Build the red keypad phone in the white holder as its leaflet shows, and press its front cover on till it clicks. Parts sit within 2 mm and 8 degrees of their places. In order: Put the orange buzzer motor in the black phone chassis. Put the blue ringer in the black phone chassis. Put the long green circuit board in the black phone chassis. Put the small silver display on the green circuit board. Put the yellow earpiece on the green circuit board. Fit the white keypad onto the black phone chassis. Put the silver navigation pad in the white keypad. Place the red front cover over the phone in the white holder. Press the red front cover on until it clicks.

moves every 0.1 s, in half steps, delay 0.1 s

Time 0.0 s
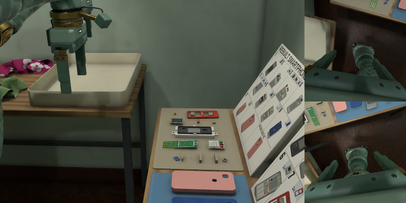C523 R452568440501600500491500400110e426519373 L443565521500600501492501400110e411524584

hold
L498500499 B501500499
B503500498
B506501496
B509502493
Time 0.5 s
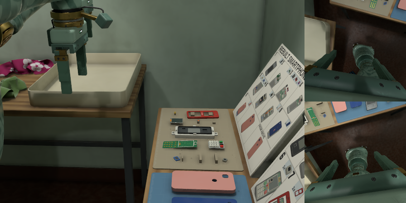C523 R453568440501600500491500400110e427519372 L444565520501600500492501400110e412524583

R500498500 B512502491
B515502490
L500498500 B518502488
B520503486
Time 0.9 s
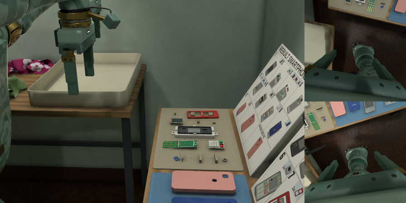C523 R458568437501600500488500401110e429519371 L451565518500600500489501401110e420524582

R500500500 B522503484
B523503483
B524503483
B525504482
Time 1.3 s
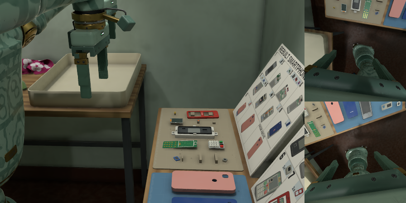C523 R467568432501600500483500401110e434519367 L463565513500600500484500401110e435524579

B526504481
B527504481
B526503482
B525503482
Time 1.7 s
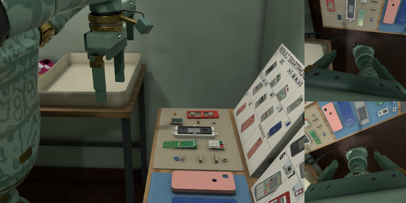C523 R476568426501600500478500402110e440519363 L477565507500600500479500402110e452524574

B524503483
B523503484
B521503485
B519503487
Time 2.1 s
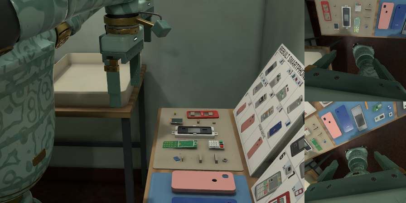C523 R484568420501600500473500404110e445519359 L489565501500600500474500403110e468524569

B516502489
B513502490
B511502492
B508501494
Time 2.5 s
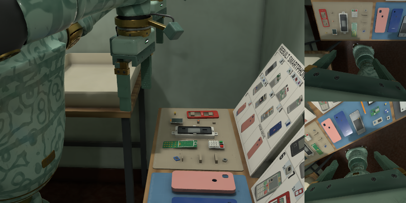C523 R489568416501600500470500405110e449519356 L497565496500600500471501404110e479524565

B504501497
hold
hold
hold
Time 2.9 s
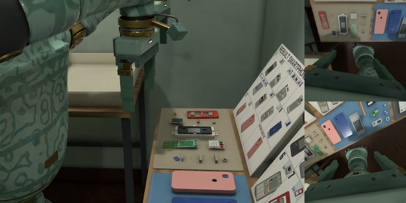C523 R490568415501600500469500405110e450519355 L499565496500600500470500405110e483524564

hold
L509516512500510500460
L521536528500522500460
L534556542500534500460
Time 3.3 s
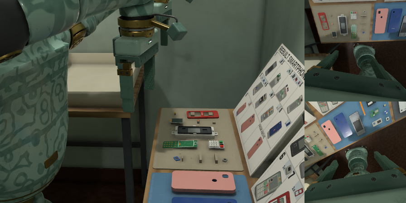C523 R490568415501600500469500405110e450519355 L500567497500600500465500406083e483525564

L543570550500542500460
L547576555500546500460
L548578557499548497487
L548578557499548497500
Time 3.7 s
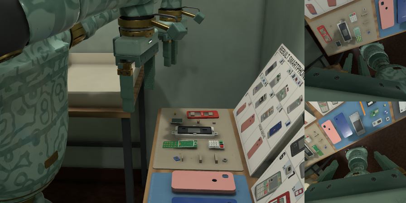C523 R490568415501600500469500405110e450519355 L510582508499600500438500422017e481538571

L546578556501546498500
L547578555501548498500
L549578555499548497500
L548578557499548497500
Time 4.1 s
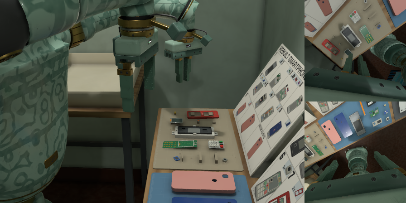C523 R490568415501600500469500405110e450519355 L520599520499600500414500449017e477548576

L548578557499548497500
L547582555499546497500
L543584550499546497500
L536582539499544497500
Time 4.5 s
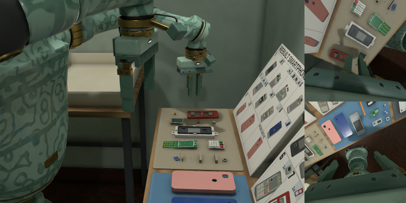C523 R490568415501600500469500405110e450519355 L530617532499600500402499481017e475554577

L525580528499540497500e512514491
L514566515499526497500e512510491
L505546503500512496500
L501524498
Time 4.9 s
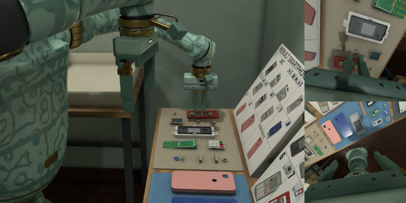C523 R490568415501600500469500405110e450519355 L534633537499600500400499506017e477557576

hold
L500500500500500500500
L500498500
hold
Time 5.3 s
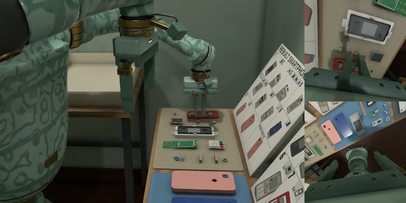C523 R490568415501600500469500405110e450519355 L534635537500600500400500507017e478558575

hold
hold
L498498499
hold
hold
L500498500
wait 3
L495512497
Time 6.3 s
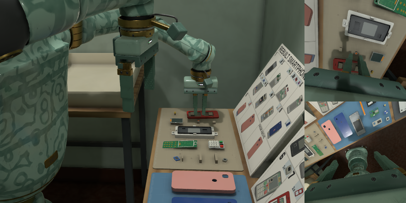C523 R490568415501600500469500405110e450519355 L534635537500600500400500507017e478558575

L493526496503502499500
L495528497
L497522498
L498514499
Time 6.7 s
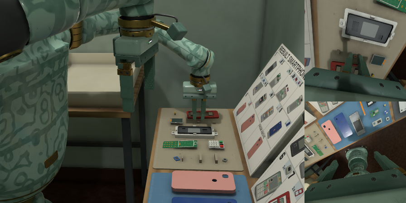C523 R490568415501600500469500405110e450519355 L533639536500600501400500508017e478559575

L500508500
L499504502
hold
hold
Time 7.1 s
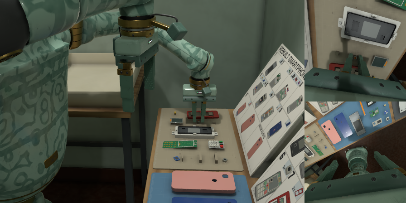C523 R490568415501600500469500405110e450519355 L533641536500600501400500508017e479560574

hold
L500498500500500500497
L500498500500500500496
hold
L498500499500500500497
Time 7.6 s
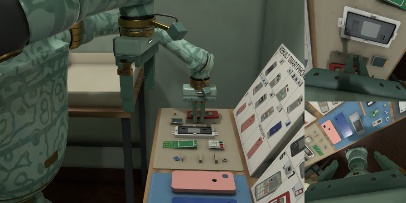C523 R490568415501600500469500405110e450519355 L533641536500600501400500508013e479560574

hold
L500500500500500500497
L499498502
hold
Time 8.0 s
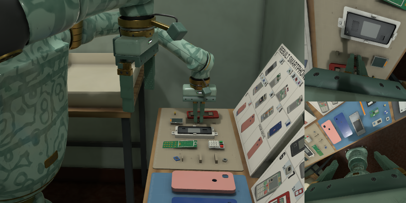C523 R490568415501600500469500405110e450519355 L533641536500600501400500508009e479560574

hold
hold
L496478495
L489460487
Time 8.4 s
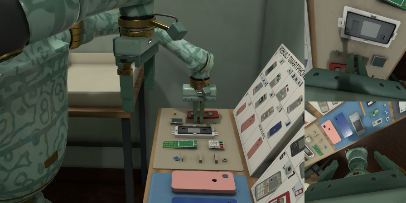C523 R490568415501600500469500405110e450519355 L533641536500600501400500508009e479560574

L470464464
L452478443
L444492436
L448502438500500500500
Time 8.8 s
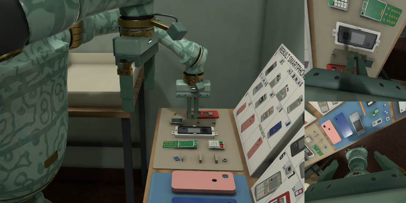C523 R490568415501600500469500405110e450519355 L526634528501600501400501507009e477558576

L463516456
L478522474
L490516490
L495504497498500499500
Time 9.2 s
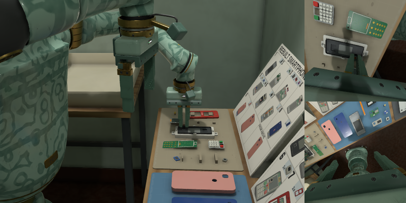C523 R490568415501600500469500405110e450519355 L519638519501600501400501508009e479559574

hold
hold
L500500500
hold
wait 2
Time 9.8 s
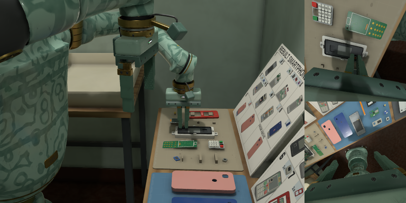C523 R490568415501600500469500405110e450519355 L519638519501600501400501508009e479559574

L502504501
L502510501
L500510500
L500506500
hold
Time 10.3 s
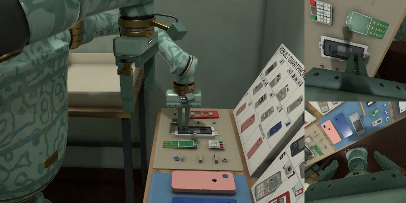C523 R490568415501600500469500405110e450519355 L519640519501600501400501508009e479560574

hold
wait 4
L500502500500500500504
hold
L497496501
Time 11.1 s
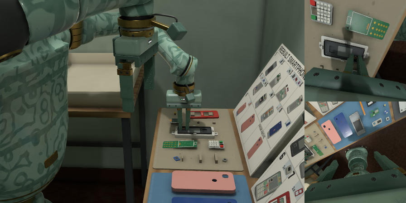C523 R490568415501600500469500405110e450519355 L519640519501600501400501507013e479560574

L497490501
L500484500
L500480500
L500484500
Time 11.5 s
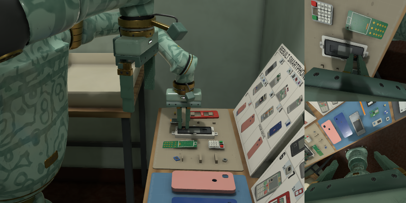C523 R490568415501600500469500405110e450519355 L519638519501600500400501508013e479560574

hold
hold
hold
L509506500502500501500e512496491
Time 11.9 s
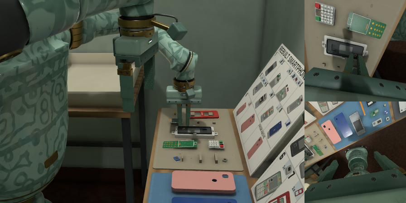C523 R490568415501600500469500405110e450519355 L519636519501600501400501507013e479559574

L519512499501500503500
L516512500
L504510500
hold
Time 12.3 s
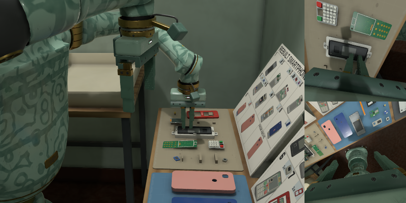C523 R491568415501600500469500405110e450519355 L522639520500600501400500508013e481559572

L498502499
L498502499
L497504501
hold
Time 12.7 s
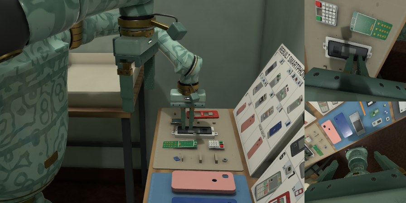C523 R490568415501600500469500405110e450519355 L522639519500600501400500508013e481559572

L497504501
L497502501
hold
hold
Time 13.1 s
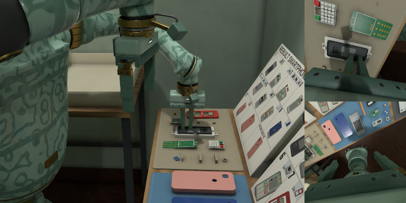C523 R490568415501600500469500405110e450519355 L522640519500600501400500507013e481559572

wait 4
L500496500
L497490501
L496484500
L491482500498500499500
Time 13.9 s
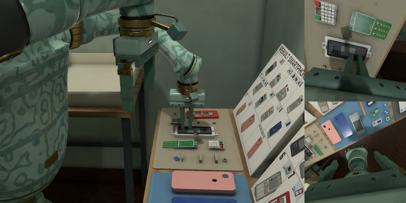C523 R490568415501600500469500405110e450519355 L521639520500600501400500507013e481559573

L488486500
L488492500502500501500
L493496501
hold
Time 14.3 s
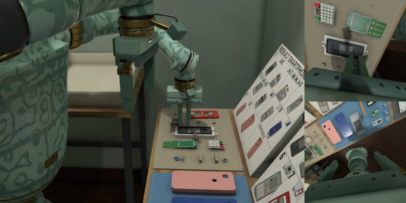C523 R490568415501600500469500405110e450519355 L519636520500600501400500508013e479558574

hold
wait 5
L495490481500494500508
L491480456500486500500
L484484427500480500500
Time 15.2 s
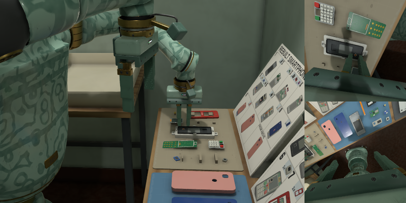C523 R490568415501600500469500405110e450519355 L519635518500600501400500506021e480558573

L479494407500474500500
L480498399500470500500
L479498396500470500500
L479500400498472499500e555498423
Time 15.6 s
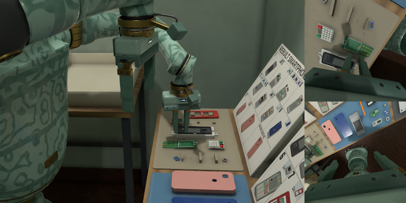C523 R490568415501600500469500405110e450519355 L516634500500600501401500487021e490559563

L479504407498474499500
L484514431498480499500
L491522460499486502500
L496516484
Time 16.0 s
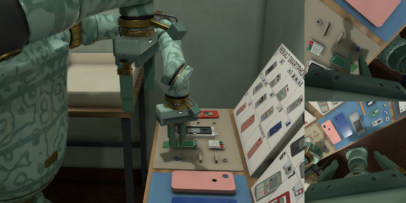C523 R490568415501600500469500405110e450519355 L512635481501600501405501469021e500559548

hold
hold
hold
hold
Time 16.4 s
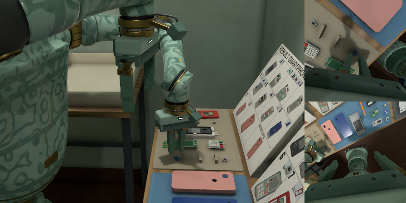C523 R490568415501600500469500405110e450519355 L511637479500600501406500466021e501561546

hold
hold
L497502482499496497500
L493506464499494497500
L493510464
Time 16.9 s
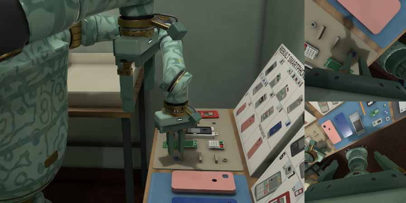C523 R490568415501600500469500405110e450519355 L511638476501600500407501465021e502561545

L495514472500498500500
L497518485
L498520496
L500514500
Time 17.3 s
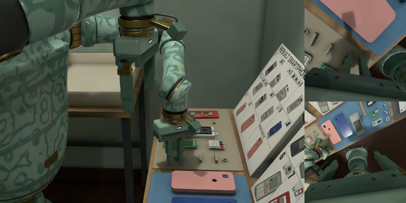C523 R490568415501600500469500405110e450519355 L510641471501600501407501463021e504563539

L499508502
L496504507
L493502512
L490500517
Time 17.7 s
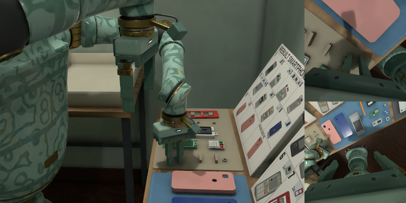C523 R490568415501600500469500405110e450519355 L510643472501600500407501463021e504564539

L489498519
L490498517
L492498514
L494494506
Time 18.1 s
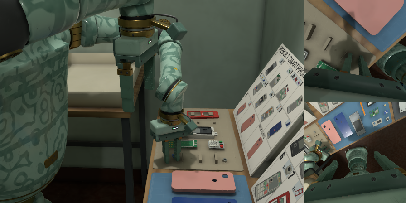C523 R490568415501600500469500405110e450519355 L508643476501600500407501463021e502564543

L499488502
L506484513
L509484528
L507486532
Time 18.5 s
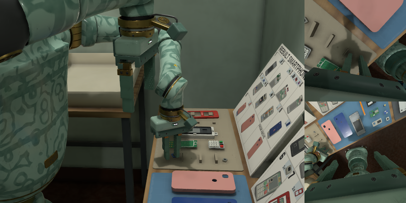C523 R490568415501600500469500405110e450519355 L508641478501600500407501463021e502563545

L504492525
L502496513
hold
hold
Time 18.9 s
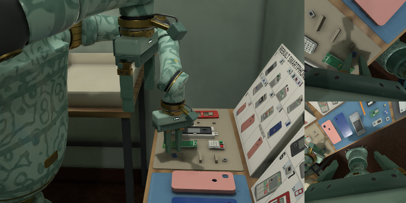C523 R490568415501600500469500405110e450519355 L509639482501600500407501463021e499562550

L499500502
hold
hold
hold
L500498500
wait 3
L502508504500510500500
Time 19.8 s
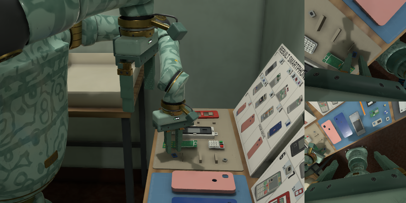C523 R490568415501600500469500405110e450519355 L509639483501600500407501463021e499562550

L503516506500518500500
L501516505
L501512503500504500500
L499510502
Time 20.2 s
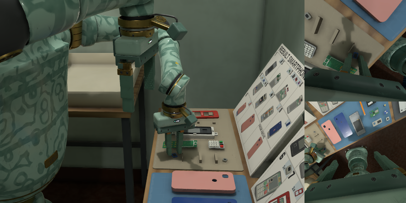C523 R490568415501600500469500405110e450519355 L510642484501600500404501471021e499563550

hold
L500502500
hold
hold
L500500500500500500497
